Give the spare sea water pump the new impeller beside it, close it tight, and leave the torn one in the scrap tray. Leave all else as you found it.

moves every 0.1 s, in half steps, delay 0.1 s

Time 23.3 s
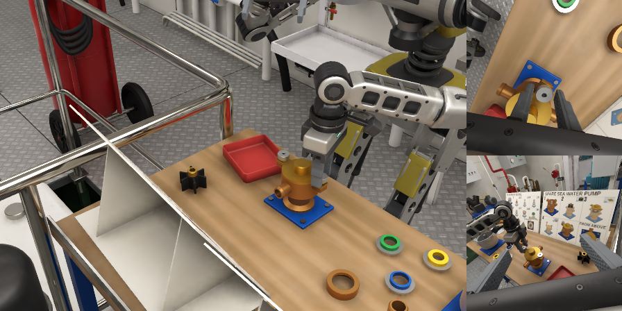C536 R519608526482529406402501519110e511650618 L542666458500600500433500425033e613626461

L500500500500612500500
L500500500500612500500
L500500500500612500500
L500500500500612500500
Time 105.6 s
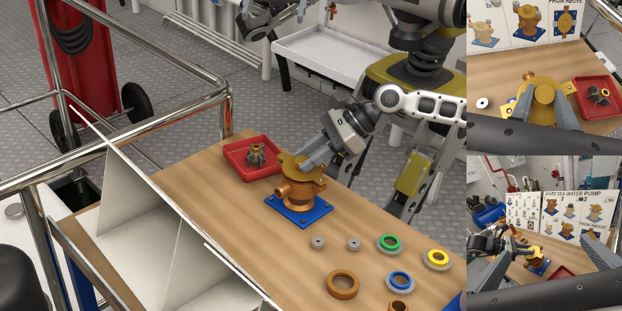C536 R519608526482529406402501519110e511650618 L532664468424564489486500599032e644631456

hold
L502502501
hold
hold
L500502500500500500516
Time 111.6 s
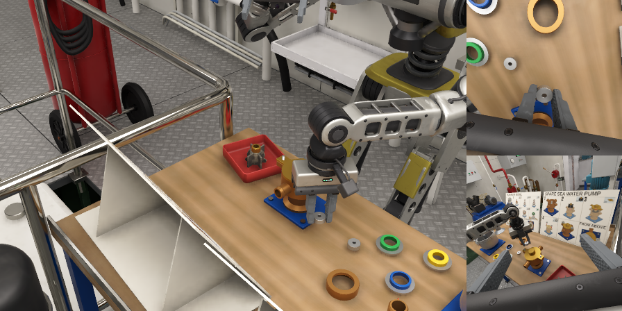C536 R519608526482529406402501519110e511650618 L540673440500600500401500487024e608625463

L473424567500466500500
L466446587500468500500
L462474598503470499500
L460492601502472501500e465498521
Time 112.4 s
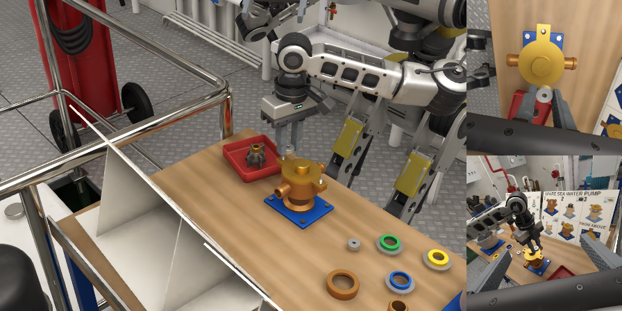C536 R519608526482529406402501519110e511650618 L526660476500600500416500446024e597620469

L496518511500496500500
L498506503
hold
hold
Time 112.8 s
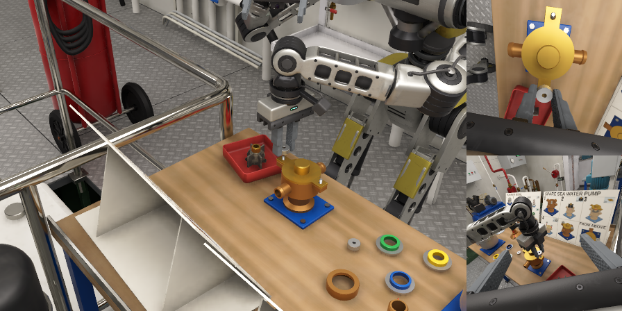C536 R519608526482529406402501519110e511650618 L525663478500600500418500443024e595622471

L501506498
L502514497
L501518498
L500516500
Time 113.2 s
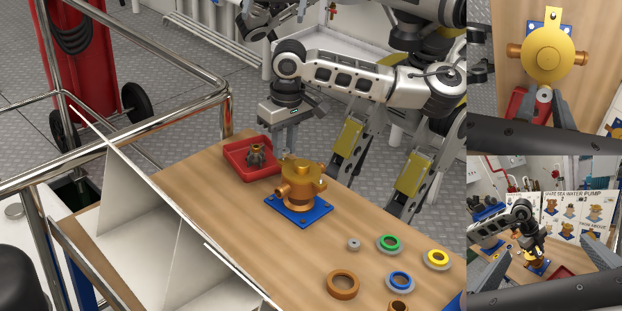C536 R519608526482529406402501519110e511650618 L525665478500600500418500443024e595622471

hold
hold
L501504498500544500500
L501506498500590500500
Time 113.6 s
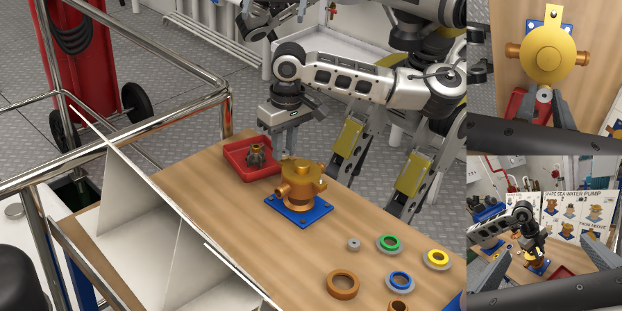C536 R519608526482529406402501519110e511650618 L525666478500600500416500446024e595623471

L501506498500608500500
L501506498500610500500
L501506498500610500500
L501506498500610500500
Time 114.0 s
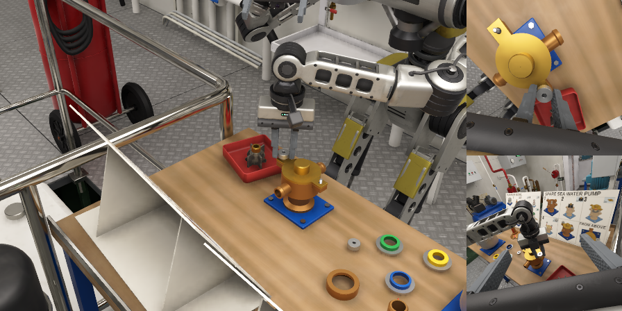C536 R519608526482529406402501519110e511650618 L525666478500600500402500522024e596621470

L501506498500610500500
L501506498500610500500
L501506498500610500500
L501506498500610500500
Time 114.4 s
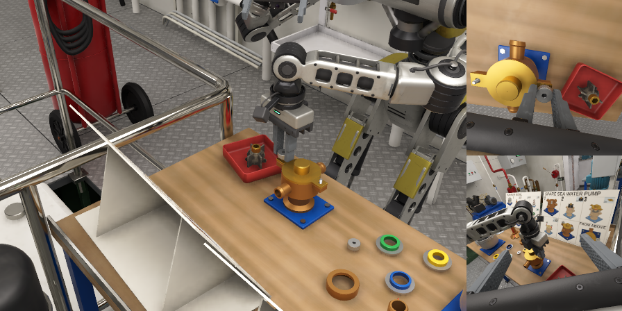C536 R519608526482529406402501519110e511650618 L525666478500600500448500585024e596619469

L501506498500610500500
L501506498500610500500
L501506498500610500500
L501506498500612500500
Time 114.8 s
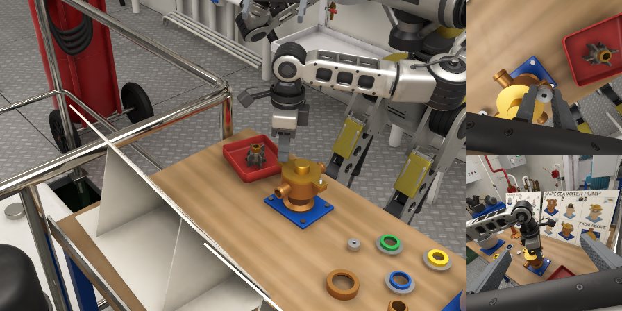C536 R519608526482529406402501519110e511650618 L525666478500600500526500597024e596617469

L501506498498612499500
L500506500498610499500
L500506500500610500500
L500506500500610500500
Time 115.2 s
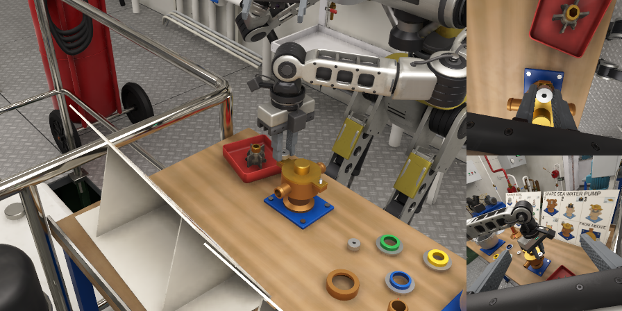C536 R519608526482529406402501519110e511650618 L525666478500600500588500548024e596615469

L501506498500610500500
L501506498500610500500
L500506500498610499500
L500506500500610500500
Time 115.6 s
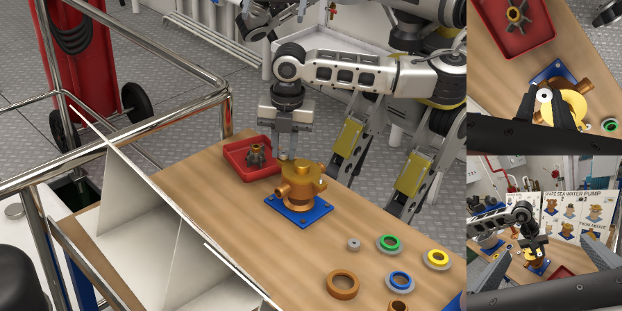C536 R519608526482529406402501519110e511650618 L525666478500600500595500470024e596614468

L500506500500610500500
L501506498500610500500
L503506499500612500500
L503506499500604500510
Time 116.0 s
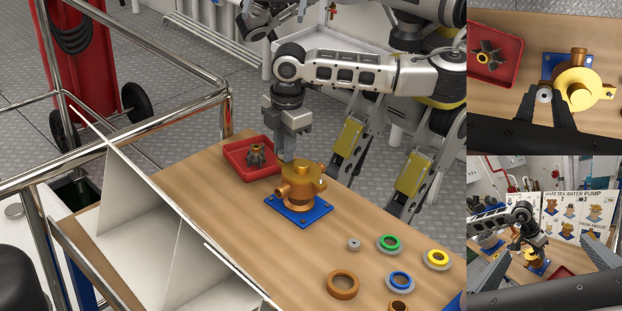C536 R519608526482529406402501519110e511650618 L525666478500600500544500410024e596613468

L501506498500566500509
hold
hold
L499500502500492500500
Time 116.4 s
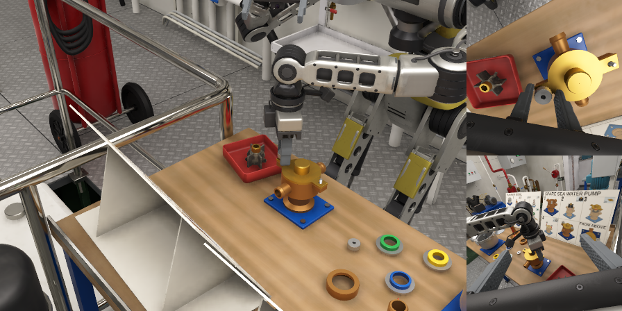C536 R519608526482529406402501519110e511650618 L525667478500600500506500400033e596613468

L499500502500454500500
L500500500500412500500
L500498500500392500500
L500498500500388500500e499510502
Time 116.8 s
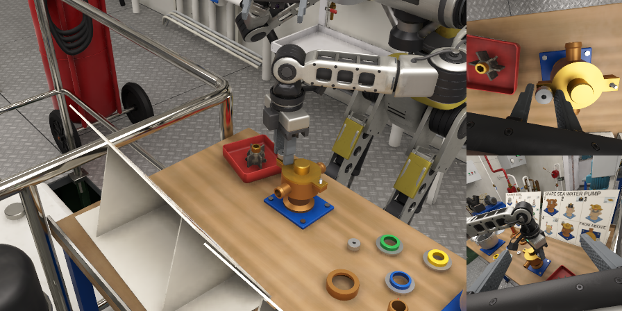C536 R519608526482529406402501519110e511650618 L525667478500600500547500412033e596613468

L500500500500388500500
L502500501500388500500
L500500500500388500500
L500500500500388500500
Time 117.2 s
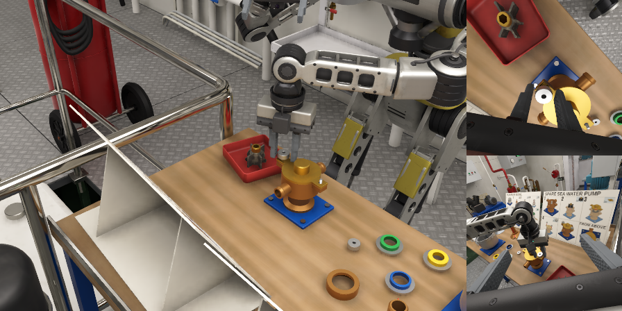C536 R519608526482529406402501519110e511650618 L525667478500600500597500476033e596615468

L500500500500388500500
L500500500500388500500
L500500500500388500500
L500500500500388500500
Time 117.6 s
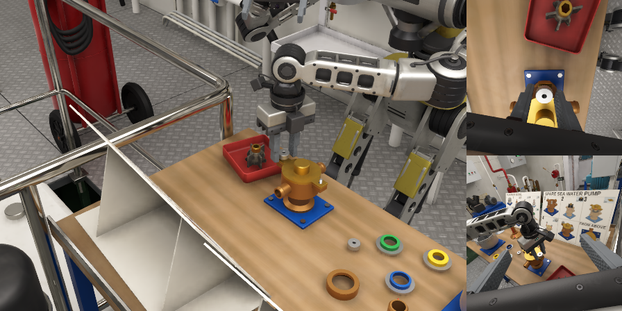C536 R519608526482529406402501519110e511650618 L525667478500600500583500555033e596616469

L500500500500388500500
L500500500500388500500
L500500500500388500500
L500498500500388500500
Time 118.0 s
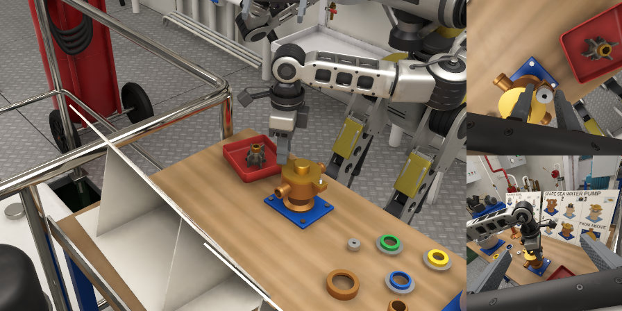C536 R519608526482529406402501519110e511650618 L525667478500600500515500599033e596617469

L500498500500388500500e501514503
L500500500500388500500
L500502500500388500500
L500500500500388500500
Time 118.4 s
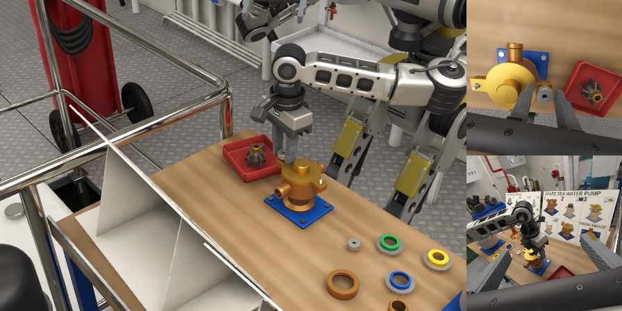C536 R519608526482529406402501519110e511650618 L525667478500600500437500578033e596619469

L500500500498388499500
L500500500498388499500
L500500500500388500500
L500500500500388500500
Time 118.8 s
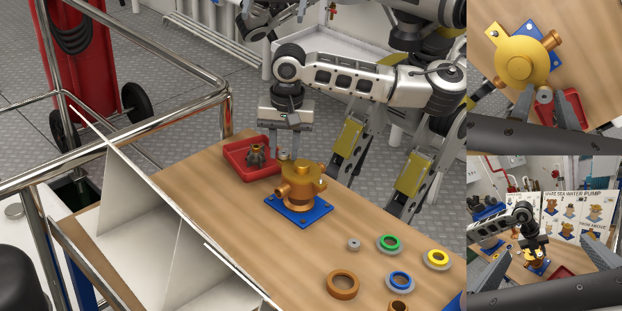C536 R519608526482529406402501519110e511650618 L525667478500600500400500506033e596621470

L500498500500388500500
L500498500500388500500
L500500500500388500500
L500500500500396500500
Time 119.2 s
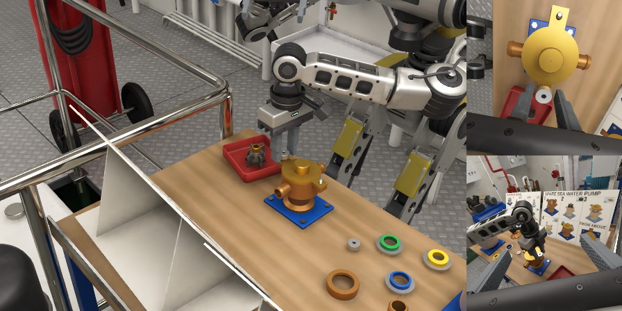C536 R519608526482529406402501519110e511650618 L525666478500600500429500430033e596623471

L500500500500434500500
L500500500500476500500
hold
L500500500500500500467
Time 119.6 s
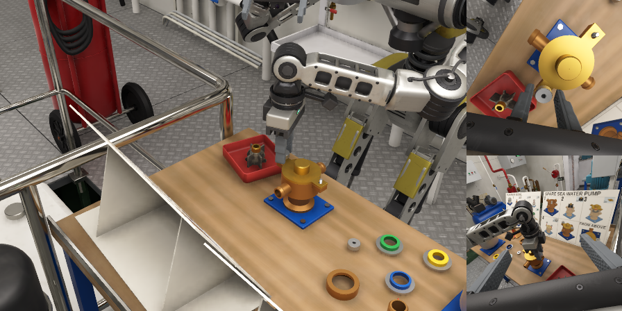C536 R519608526482529406402501519110e511650618 L525666478500600500462500408033e595624471

hold
hold
hold
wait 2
L500500500500546500500
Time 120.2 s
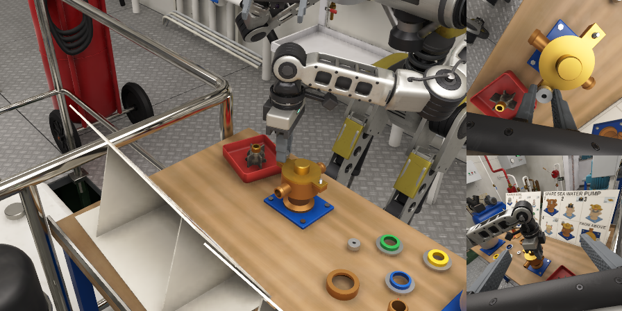C536 R519608526482529406402501519110e511650618 L525666478500600500462500408024e595624471

L500500500500592500500
L500500500500612500500
L500500500500612500500
L500500500500612500500
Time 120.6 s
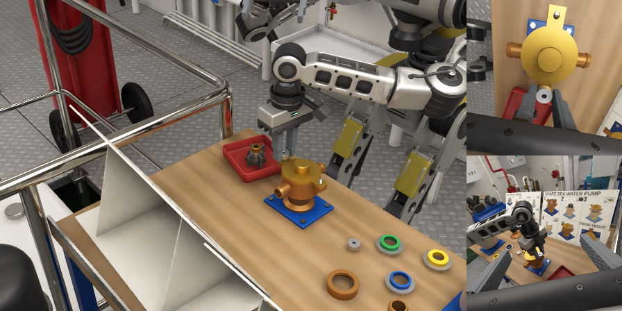C536 R519608526482529406402501519110e511650618 L525666478500600500414500449024e596622471

L500500500500612500500
L500500500500612500500
L500500500500612500500
L502500501500612500500
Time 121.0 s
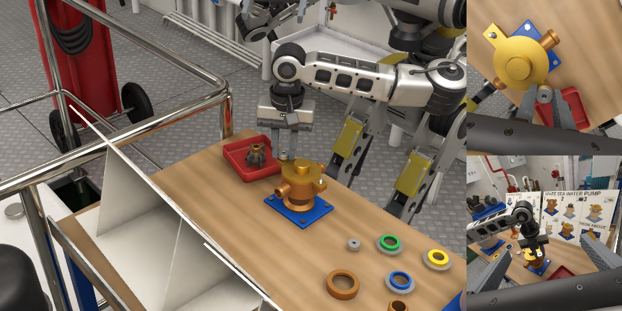C536 R519608526482529406402501519110e511650618 L525666478500600500404500529024e596620470

L502500501500612500500
L502500501500612500500
L503502499500612500500
L503502499500612500500
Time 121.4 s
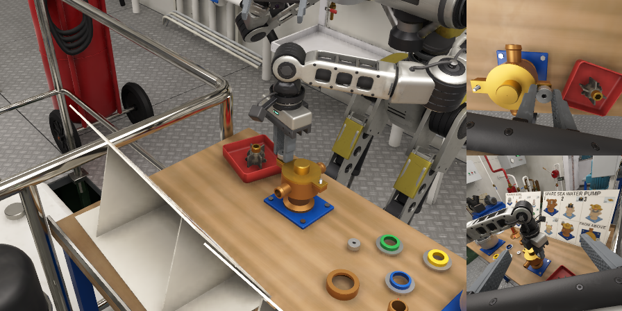C536 R519608526482529406402501519110e511650618 L525666478500600500467500594024e596617469

L503502499500612500500
L503502499500612500500
L503502499500612500500
L503502499500612500500
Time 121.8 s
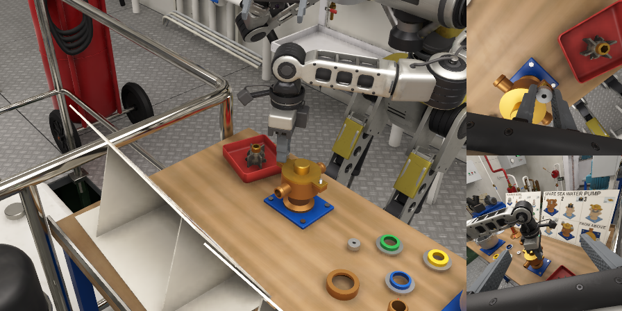C536 R519608526482529406402501519110e511650618 L525666478500600500538500593024e596616469

L501502498500612500500
L501502498500612500500
L501502498500612500500
L501502498500612500500
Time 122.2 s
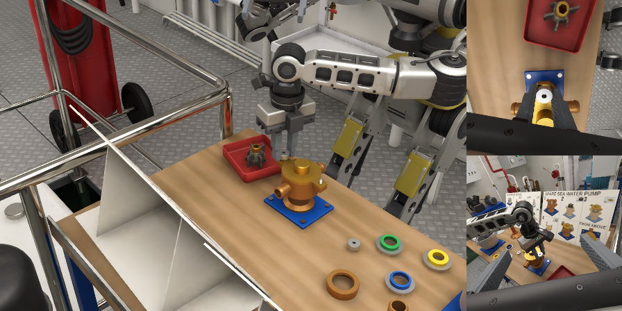C536 R519608526482529406402501519110e511650618 L525666478500600500594500534024e596615469

L501502498500612500500
L501502498500612500500
L501502498500612500500
L501502498500612500500
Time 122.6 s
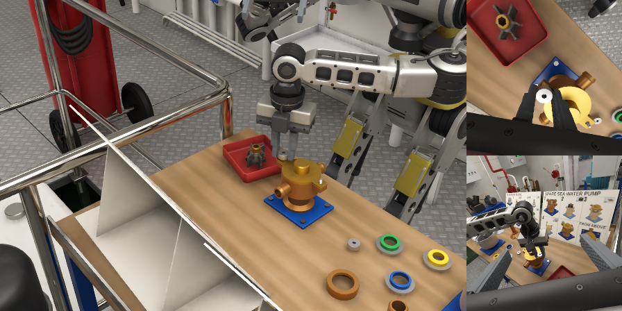C536 R519608526482529406402501519110e511650618 L525667478500600500589500454024e596614468

L501502498500612500500
L501502498500612500500
L501502498500606500510
L501502498500566500509
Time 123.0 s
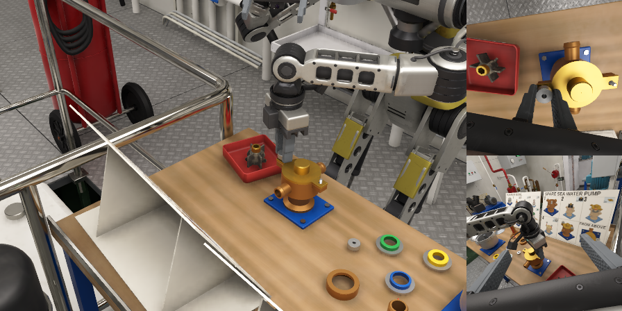C536 R519608526482529406402501519110e511650618 L525667478500600500526500403025e596613468

L498500499500524500500
hold
L499498502500492500500
L499500502500454500500
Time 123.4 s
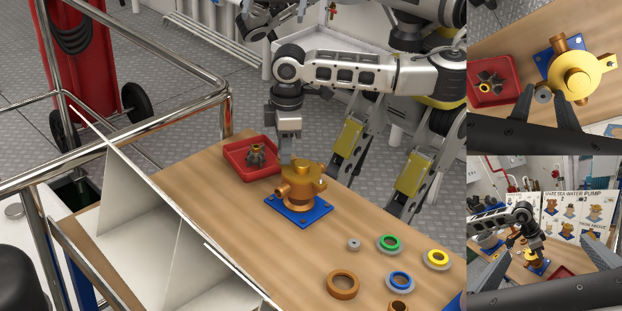C536 R519608526482529406402501519110e511650618 L525667478500600500508500400033e596612468

L499500502499412502500
L500500500499392502500e503510499
L500500500500388500500
L500500500502388501500
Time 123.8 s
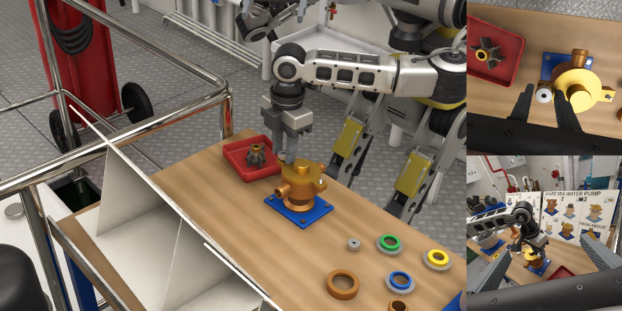C536 R519608526482529406402501519110e511650618 L525667478500600500565500424033e596613468

L500500500500388500500
L501500498500388500500
L500500500500388500500
L500500500500388500500
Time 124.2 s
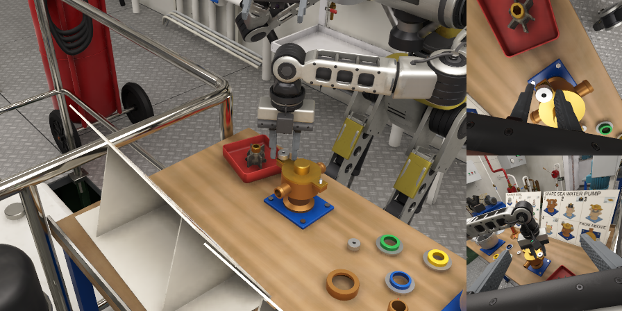C536 R519608526482529406402501519110e511650618 L525667478500600500600500497033e596614468

L499500502500388500500
L500500500500388500500
L500500500500388500500
L500500500500388500500
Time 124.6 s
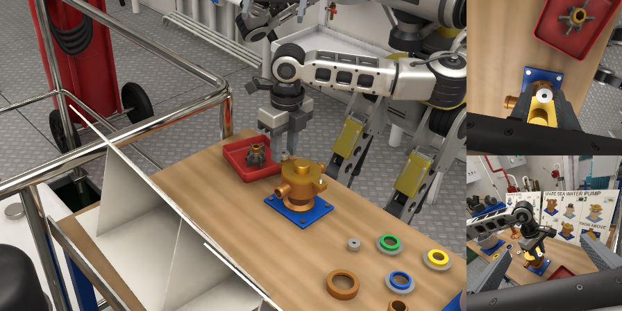C536 R519608526482529406402501519110e511650618 L525667478500600500570500572033e596615469

L500500500499388502500e499512502
L500500500499388502500
L502502501500388500500
L500500500500388500500
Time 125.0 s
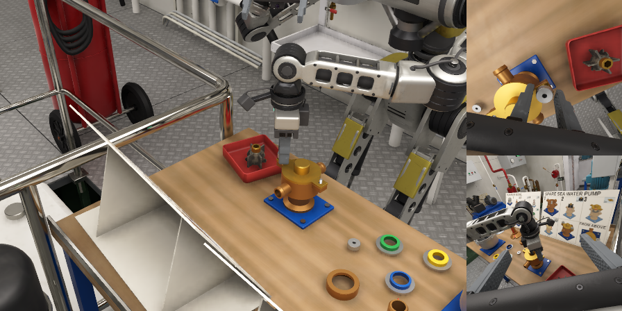C536 R519608526482529406402501519110e511650618 L525667478500600500484500599033e596618469

L500500500500388500500
L500500500500388500500
L500502500500388500500
L500500500500388500500
